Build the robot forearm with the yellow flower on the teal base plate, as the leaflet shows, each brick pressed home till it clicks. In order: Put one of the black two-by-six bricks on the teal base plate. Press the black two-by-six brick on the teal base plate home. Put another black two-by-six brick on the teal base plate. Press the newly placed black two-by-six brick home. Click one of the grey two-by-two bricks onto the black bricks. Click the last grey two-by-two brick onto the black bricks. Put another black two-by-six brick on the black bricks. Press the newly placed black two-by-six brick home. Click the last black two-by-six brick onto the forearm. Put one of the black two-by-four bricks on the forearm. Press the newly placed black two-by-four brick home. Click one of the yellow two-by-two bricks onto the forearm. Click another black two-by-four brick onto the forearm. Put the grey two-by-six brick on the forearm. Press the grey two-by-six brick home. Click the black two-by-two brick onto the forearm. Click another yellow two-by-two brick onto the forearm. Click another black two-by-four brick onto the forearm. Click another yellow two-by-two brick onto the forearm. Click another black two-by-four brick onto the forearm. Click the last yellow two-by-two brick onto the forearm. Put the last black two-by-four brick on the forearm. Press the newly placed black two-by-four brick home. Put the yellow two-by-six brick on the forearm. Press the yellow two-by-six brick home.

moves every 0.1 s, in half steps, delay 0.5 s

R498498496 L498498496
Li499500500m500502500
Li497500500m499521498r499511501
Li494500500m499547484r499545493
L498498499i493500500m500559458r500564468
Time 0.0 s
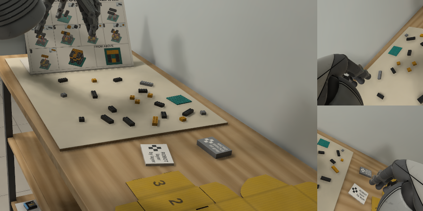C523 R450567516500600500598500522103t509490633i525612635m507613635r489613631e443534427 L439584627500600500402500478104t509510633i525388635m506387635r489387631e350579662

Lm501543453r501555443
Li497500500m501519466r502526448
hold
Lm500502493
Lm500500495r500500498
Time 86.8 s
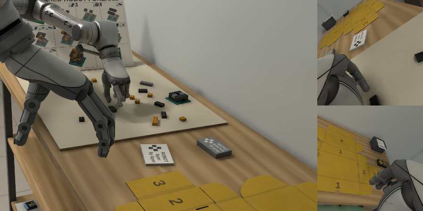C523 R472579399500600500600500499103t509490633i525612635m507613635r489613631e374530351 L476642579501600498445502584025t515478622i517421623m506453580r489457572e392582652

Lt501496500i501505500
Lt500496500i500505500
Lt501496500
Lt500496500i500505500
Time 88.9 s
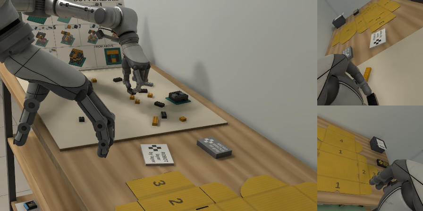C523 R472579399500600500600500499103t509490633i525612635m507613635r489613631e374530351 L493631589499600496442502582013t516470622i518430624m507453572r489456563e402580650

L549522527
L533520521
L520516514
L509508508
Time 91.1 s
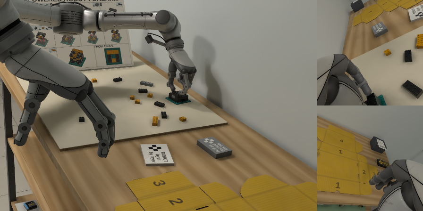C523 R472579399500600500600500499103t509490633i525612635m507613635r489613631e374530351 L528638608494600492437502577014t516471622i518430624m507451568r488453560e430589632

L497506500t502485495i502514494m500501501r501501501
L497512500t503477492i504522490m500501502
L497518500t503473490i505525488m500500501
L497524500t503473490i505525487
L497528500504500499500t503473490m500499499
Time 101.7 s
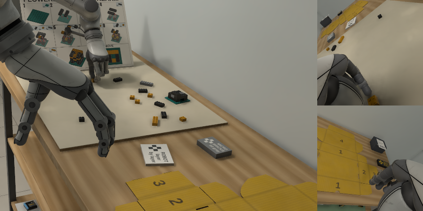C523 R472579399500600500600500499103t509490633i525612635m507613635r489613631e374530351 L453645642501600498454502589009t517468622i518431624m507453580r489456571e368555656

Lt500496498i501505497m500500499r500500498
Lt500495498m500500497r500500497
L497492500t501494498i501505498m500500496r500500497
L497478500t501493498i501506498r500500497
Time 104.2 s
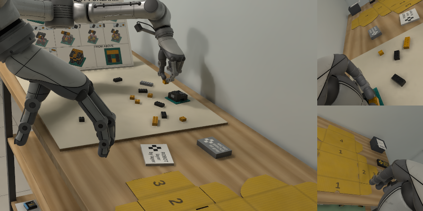C523 R472579399500600500600500499103t509490633i525612635m507613635r489613631e374530351 L520631615495600494438502579002t517463622i520438625m507452567r489453561e423586638

hold
L497498500
L497498500500500500500
L499500501494496503500
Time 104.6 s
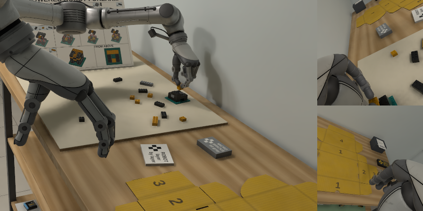C523 R472579399500600500600500499103t509490633i525612635m507613635r489613631e374530351 L531633611495600494437502578002t517463622i520438625m507452567r489453561e433587630

L501504504483488509500
L501508504482486510500
L501512501
L497514500497498500500
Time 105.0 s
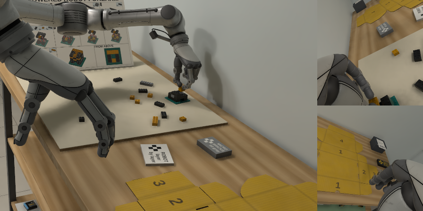C523 R472579399500600500600500499103t509490633i525612635m507613635r489613631e374530351 L532634610496600494437502578002t517463622i520438625m507452567r489453561e434588630

L497512500
L496506499
L494502497
hold
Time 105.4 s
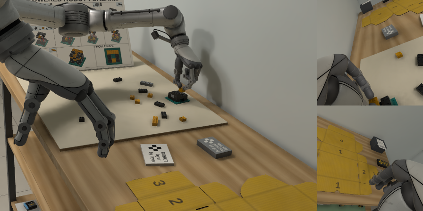C523 R472579399500600500600500499103t509490633i525612635m507613635r489613631e374530351 L532635610492598485432506573002t517463622i520438625m507452567r489453561e435588628

hold
hold
hold
L496500499
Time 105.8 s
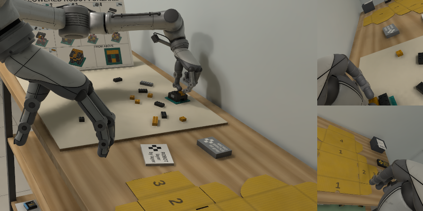C523 R472579399500600500600500499103t509490633i525612635m507613635r489613631e374530351 L532638610492598483431506572002t517463622i520438625m507452567r489453561e435590628

L497500497
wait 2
L497500500
hold
L497502500t503489496i501511494m500500501
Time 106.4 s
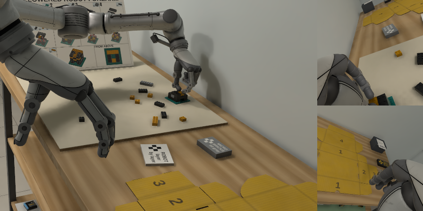C523 R472579399500600500600500499103t509490633i525612635m507613635r489613631e374530351 L532638610492598483431506572002t517463622i520438624m507452567r489453561e434590628

L497508500t504481492i503518489m500500502r500501501e508496497
L497516500t505474488i505524484
L497522500504500496500m500499500
L496526499507502493500t505473488r500499499
L499528501497500506500t503474488i506525484
L500528503488500516500t503473488
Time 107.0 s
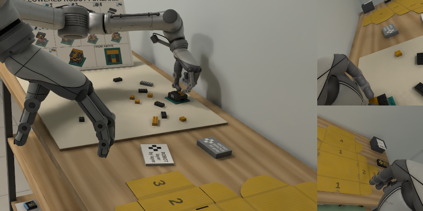C523 R472579399500600500600500499103t509490633i525612635m507613635r489613631e374530351 L532638610492598483431506572002t517463622i520438624m507452567r489453561e434590628

L499526501496500507500t503473489
L497524500508500494500t503473489
L496518501506500494500t503473489m500500499
L496510501497500503500t503473489
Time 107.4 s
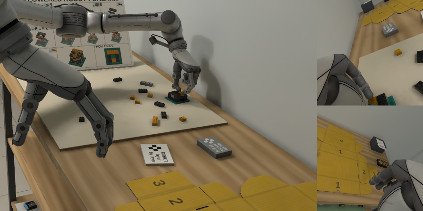C523 R472579399500600500600500499103t509490633i525612635m507613635r489613631e374530351 L532639610495599486432507573003t517463622i519438624m507451568r489454561e433590629

L499504501t503473489
L497498500500498503500t502479492i504519489
L496498501500496500500t500493498i501507497
Lt500501499i500500499
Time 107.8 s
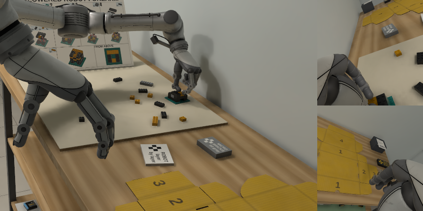C523 R472579399500600500600500499103t509490633i525612635m507613635r489613631e375530351 L532639610493599484432507573003t517464621i519438623m507451568r489453560e435590628

Li500499499
Lt500502500
L499498499t500502500i500498500
Lt499504500i499496500m500500501r500500501
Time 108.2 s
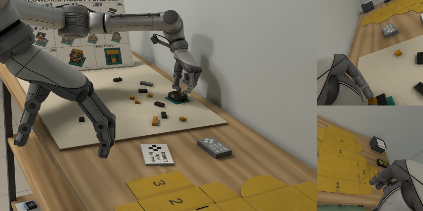C523 R472579399500600500600500499103t509490633i525612635m507613635r489613631e374530351 L532639610491598484431506572003t517463622i519438624m507451567r489453560e435590628

Li499494500m500501506r500502505
Lm500502508r500503507
Lt500500501m500502508r500503507
L497496500m499500506r500501506
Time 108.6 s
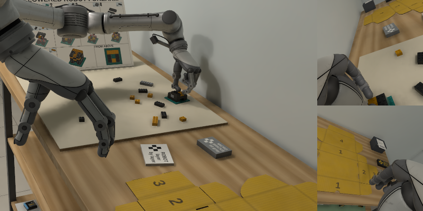C523 R472579399500600500600500499103t509490633i525612635m507613635r489613631e374530351 L532639610492598483430506571004t517464622i519437623m507451567r489453560e434590629

L497488500m499500505
L497478500m500500502
L499468499m500500502r500500501
L499464499
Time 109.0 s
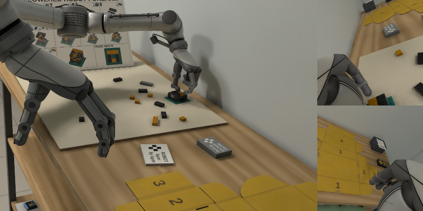C523 R472579399500600500600500499103t509490633i525612635m507613635r489613631e374530351 L532639610492598483430506571010t517468622i518431623m507453574r489456566e434590629

L497474500
hold
hold
hold
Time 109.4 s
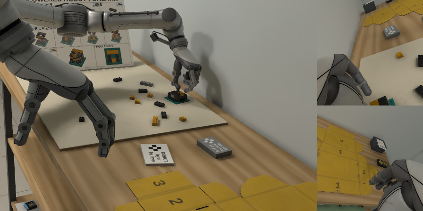C523 R472579399500600500600500499103t509490633i525612635m507613635r489613631e374530351 L532636610492598483430506571009t517467622i518430623m507453579r489456570e434589629

L480494503500502500500t499504500i499497501
L459492508500504500500t499508500i499494501
L434490517501512499500t498510500i499491500
L417490523501522499500e446490542
L397492526501536499500
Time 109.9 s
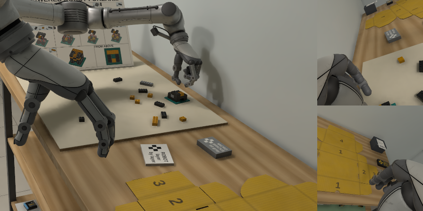C523 R472579399500600500600500499103t509490633i525612635m507613635r489613631e374530351 L532632610492598483430506571009t517467622i518430623m507453580r489456571e434587630

L385498528503546497500i500499500
L379500528503554497500
L378500529503560497500
L380500529503562497500
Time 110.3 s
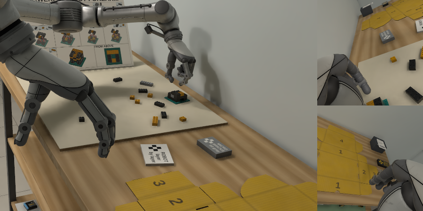C523 R472579399500600500600500499103t509490633i525612635m507613635r489613631e374530351 L526631611492598484432506573016t516472622i517426624m507453580r489456571e427587635

L382500528503562497500e448472525
L385500528501564496500
L385500528500564497500
L382500528499562496500
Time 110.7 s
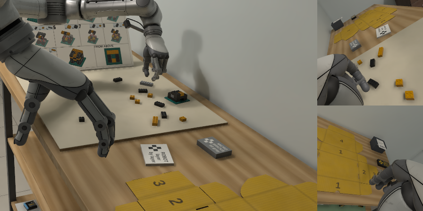C523 R472579399500600500600500499103t509490633i525612635m507613635r489613631e374530351 L501630617491599490460505592025t515478623i517421624m507453580r489456571e411584645

L380500529499562496500
L379500531499558496500
L379500531497554497500
L390506528499546499500e446418504
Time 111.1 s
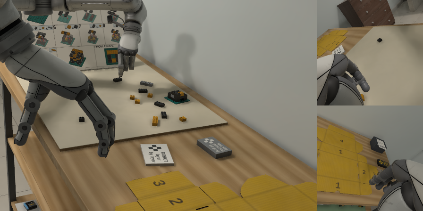C523 R472579399500600500600500499103t509490633i525612635m507613635r489613631e374530351 L479630623492600497499503600025t515478623i517421624m507453580r489456571e398578651

L406514523499536499500e460420498
L425522517497524500500e474440495
L442528514499516501500e484464496
L461526509
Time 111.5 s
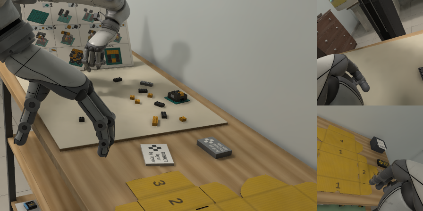C523 R472579399500600500600500499103t509490633i525612635m507613635r489613631e374530351 L451631630497600499548502588025t515478622i517421624m507453580r489456571e383568655

L473518508500504500500
L486510503
hold
hold
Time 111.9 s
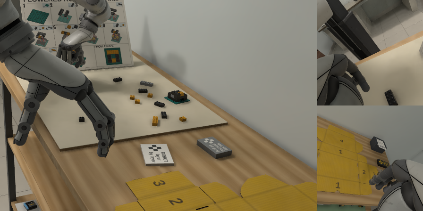C523 R472579399500600500600500499103t509490633i525612635m507613635r489613631e374530351 L431634635499600498570502571025t515478622i517421624m507453580r489456571e373551655

hold
L499506499
L500514497
L501516496
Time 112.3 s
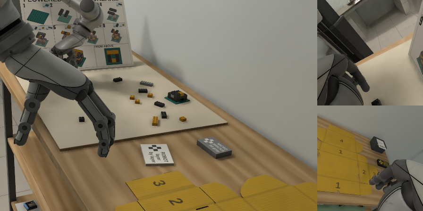C523 R472579399500600500600500499103t509490633i525612635m507613635r489613631e374530351 L425639637499600498573502568025t515478623i517421624m507453580r489456571e372548655

L501512496
L500512497
L499514499
L497510500
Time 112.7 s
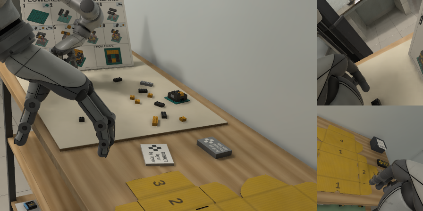C523 R472579399500600500600500499103t509490633i525612635m507613635r489613631e374530351 L425639636498600498573502568025t515478622i517421624m507453580r489456571e372549655

L497506500t500498500i500502500
Lt501494500i501505500
hold
Lt501495500i501505500
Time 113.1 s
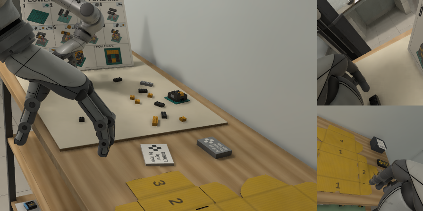C523 R472579399500600500600500499103t509490633i525612635m507613635r489613631e374530351 L426643636498600498573502568025t515478622i517421624m507453580r489456571e371555656

Lt501495500i500505500
Lt501495500i500505500
Lt501495500i500505500
Lt500498499i500502499
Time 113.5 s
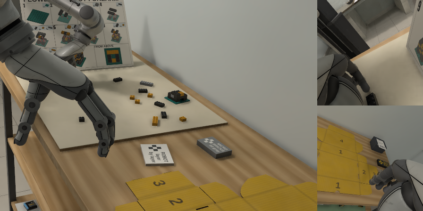C523 R472579399500600500600500499103t509490633i525612635m507613635r489613631e374530351 L425645636498600498573502568022t515476623i517423624m507453580r489456571e371557656

Lt500495498i501505498m500500498r500500498
Lt500495498m500500496r500500497
L497496500t501494498i501506498r500500497
L499484499t501493498m500500497r500500497
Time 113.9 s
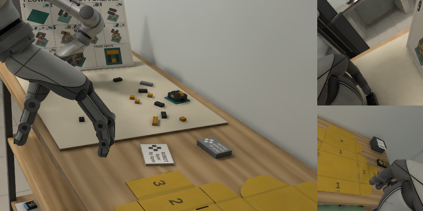C523 R472579399500600500600500499103t509490633i525612635m507613635r489613631e374530351 L426645636498600498573502568014t516471623i518428624m507453580r489456571e371557656

L501466499500498500500t501492498i501507497m500500497r500500497
L513444496500490500500t500491498i501508497m500500497r500500497
L530434492501480501500
L562450488501472501500t500491498i501509497m500500497r500499497e514546505
L593476481501466501500
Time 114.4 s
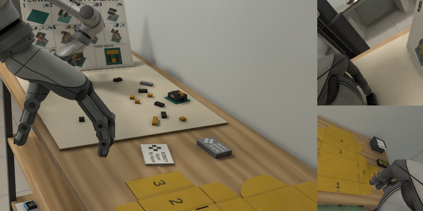C523 R472579399500600500600500499103t509490633i525612635m507613635r489613631e374530351 L425644636498600498573502568013t516470622i518429624m507453576r489456568e371556656

L613494478500458500500t501491497m500500497r500499497
L624498475501450501500
L627500472501442501500t501491497m500499497r500499498
L628498471501438501500
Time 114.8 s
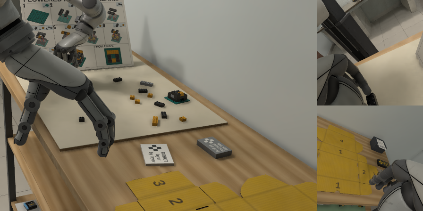C523 R472579399500600500600500499103t509490633i525612635m507613635r489613631e374530351 L429634635498600499568502574013t516470623i518429624m507453573r489456565e373548655

L628498471500438500500
L630500472501438499500
L631500473501436499500t500491497r500499500
L630498472500438500500t500491497
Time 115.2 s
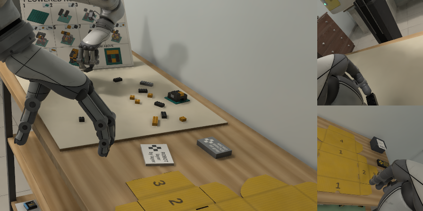C523 R472579400500600500600500499103t509490633i525612635m507613635r489613631e375530351 L452631631497600499542502591013t516469623i518429624m507453570r489455562e383568655

L627498472500442500500t500491497e576520465
L625500474501446499500t500491498e577514460
L618500475501454499500t500491498
L608500477501462499500t500491498
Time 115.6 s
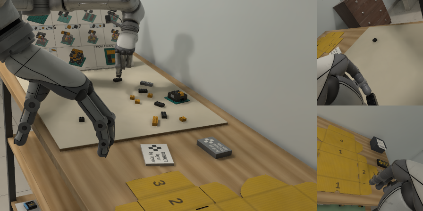C523 R472579399500600500600500499103t509490633i525612635m507613635r489613631e374529351 L480631625495600498497502600013t516469623i518429624m507452568r489454561e400580650

L589506480501472496500t500491497
L572512483501480496500t500491497
L552514489503488497500t500491497
L535514492t500491497
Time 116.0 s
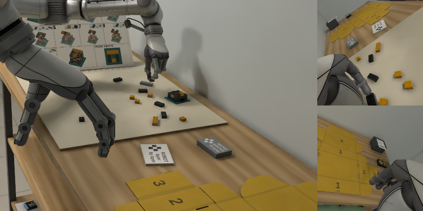C523 R472579399500600500600500499103t509490633i525612635m507613635r489613631e374530351 L508631620494600495455502589013t516469622i518429624m507452568r489453561e416585643

L518510495t500491497
L506502497t500491497
Lt500491497
Lt500491497
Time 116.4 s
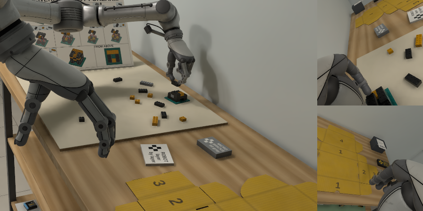C523 R472579399500600500600500499103t509490633i525612635m507613635r489613631e374530351 L528632615495600493437502578013t516469623i518429624m507452568r489453561e430587633

Lt500491497
L497502500t500491497
L494504500499500499500t500491497
L494508500t500491497
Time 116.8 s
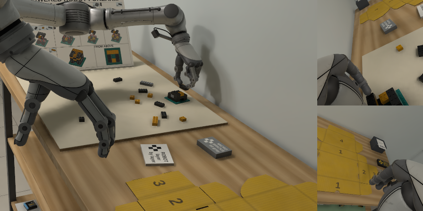C523 R472579399500600500600500499103t509490633i525612635m507613635r489613631e374529351 L534634614496600494435502576013t516469623i518429624m507452568r489453561e435587628

L497512500500498497500t500491497
L499514499t500491497
L497512500500500500500t500491497
L496506499t500491497
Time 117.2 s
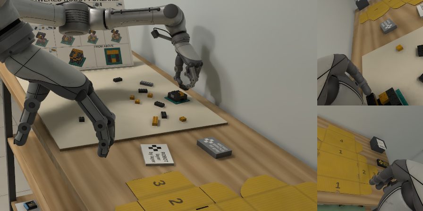C523 R472579399500600500600500499103t509490633i525612635m507613635r489613631e374529351 L533634614496600494435502576013t516469623i518429624m507452568r489453561e435587629

L494502497t500491497
Lt500491497i502509496
Lt500491497
Lt500491498
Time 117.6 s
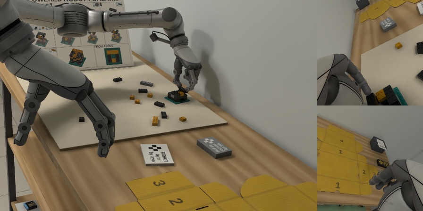C523 R472579399500600500600500499103t509490633i525612635m507613635r489613631e374529351 L533637614497600494435503576013t516469622i518429624m507452568r489453561e434589629

Lt499491498
Lt499492498
L497500497500498500500t500492498
L497502497500496500500t500491498
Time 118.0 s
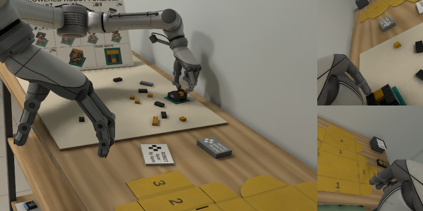C523 R472579399500600500600500499103t509490633i525612635m507613635r489613631e374529351 L533638614497600494435503576013t516469622i518429624m507452568r489453561e434590629

Lt500491498
Lt500491498
Lt500491498
Lt500491498
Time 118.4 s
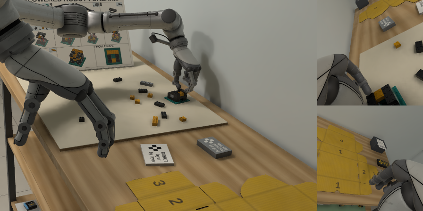C523 R472579399500600500600500499103t509490633i525612635m507613635r489613631e374529351 L533638614497600494435503576013t516469623i518429624m507452568r489453561e434590629

Lt500490497
L497504500t501483494i503517493m500500501r500501501
L497510500t502475490i504524487
L497516500t502473489i504526486
L497522500t502473490r500499499
L496528499503500497500t502473490m500500499
L496532499507500493500t503473490i502526487
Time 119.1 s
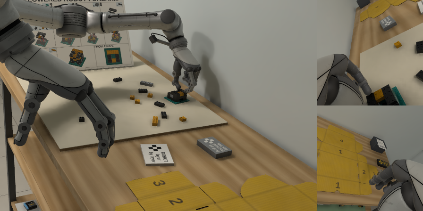C523 R472579399500600500600500499103t509490633i525612635m507613635r489613631e374530351 L533638614497600494434503575013t516470623i518429623m507452568r489453561e433590629

L497534500501502501500t503473490
L499532504489502514500t503473491
L499530501492500511500t503472491i503525488
L497530500506500497500t503472491
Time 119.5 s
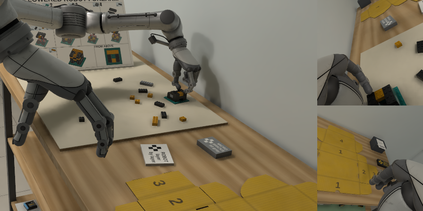C523 R472579399500600500600500499103t509490633i525612635m507613635r489613631e374529351 L533639614498600494433503574013t516470622i521429623m507452569r489454561e433590629

L496524501t503472491
L496514501499498501500t503472491e497500503
L497506503t503472491
L497500500497496503500t502475492i504523489
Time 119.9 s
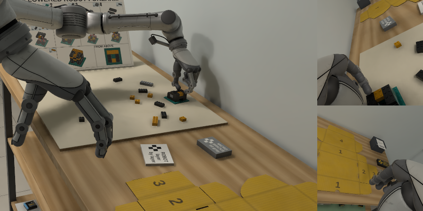C523 R472579399500600500600500499103t509490633i525612635m507613635r489613631e375530351 L533639613496600492434504575014t516471621i519429623m507452568r489453560e434590628

L497498500t501489497i502511496
Lt500501499i500500499
hold
Lt500502499i500499499
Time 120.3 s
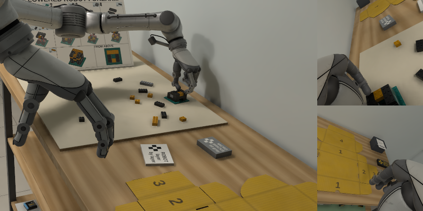C523 R472579399500600500600500499103t509490633i525612635m507613635r489613631e375530351 L533639613498600494434503575014t516470621i518429623m507452568r489453560e433590629

Lt500502500i500498500
Lt500503500i500497500
Lt499503500i499496500
Lm500501503r500501503
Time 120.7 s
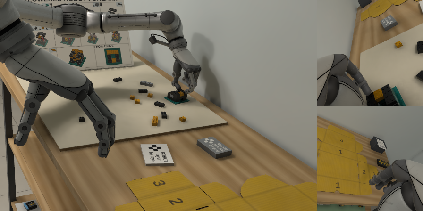C523 R472579399500600500600500499103t509490633i525612635m507613635r489613631e374530351 L533639613497600493433503574014t516470622i518429623m507452568r489453560e433590630

Lt500502501m500501506r500502506
L497496500i500499501m500500506r500503507
L497490500m500500507r500502507
L497480500m500500506r500501505
L497470500m500500505
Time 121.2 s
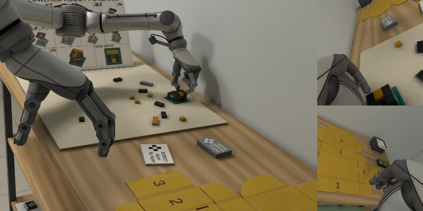C523 R472579399500600500600500499103t509490633i525612635m507613635r489613631e374529351 L533639613497600493432503574019t516474621i517425623m507452568r489453560e432590630

L497464500m500500503r500500502
L497472500
hold
hold
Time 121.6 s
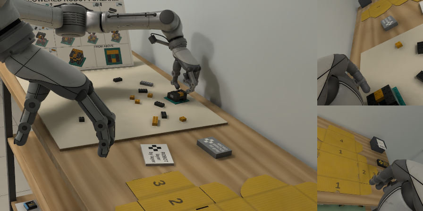C523 R472579399500600500600500499103t509490633i525612635m507613635r489613631e374529351 L533638613497600493432503574021t515475622i517424624m507453576r489456569e432589630

L500498500
hold
L494498503t500502500i500498500
L480494515500498500500t499506500i499494499
